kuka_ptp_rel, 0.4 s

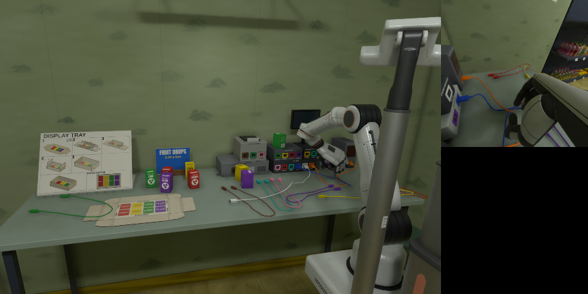R joints 4 25 90 -72 92 123, 645 -222 879, 33 -28 -90, -65 -76 0, 10, tips 24 44 155, 25 89 157, 9 62 105, -14 57 93, -31 55 84. Torso joints 344. Base. Camera -563 670 1391, 94 -21 -27, -21 -98 1

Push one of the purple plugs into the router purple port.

PTP_REL {A1 -4.21, A2 2.14, A3 -2.30, A4 -0.15, A5 16.38, A6 6.38}
GRIP(10.0)
